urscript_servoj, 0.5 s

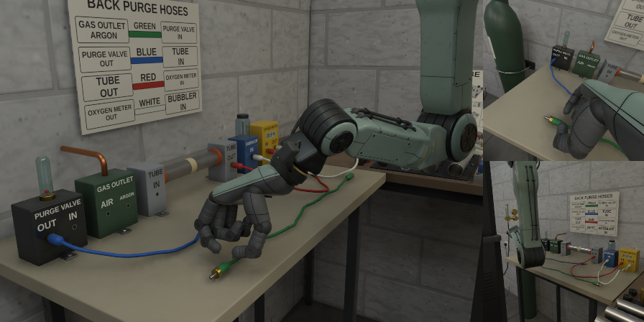R joints -79 -15 121 -28 -73 76, 236 386 883, -6 37 -93, 98 17 0, 10, tips 22 36 129, 23 77 130, 8 52 89, -14 48 80. Torso joints 723. Base. Camera -215 832 1207, 66 -71 -25, -73 -68 -1
servoj([-1.3711, -0.2676, 2.1065, -0.4898, -1.2810, 1.3312])
rq_move(233)
set_thumb([0.022, 0.036, 0.129])
set_index([0.023, 0.077, 0.130])
set_middle([0.008, 0.052, 0.089])
set_ring([-0.014, 0.048, 0.080])
set_torso([0.723])
set_base([0.000, 0.000, 0.0000])

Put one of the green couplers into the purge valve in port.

servoj([-1.3784, -0.2464, 2.0115, -0.5005, -1.2154, 1.3663])
set_index([0.023, 0.078, 0.130])
set_middle([0.008, 0.052, 0.090])
set_base([0.000, 0.000, -0.0006])
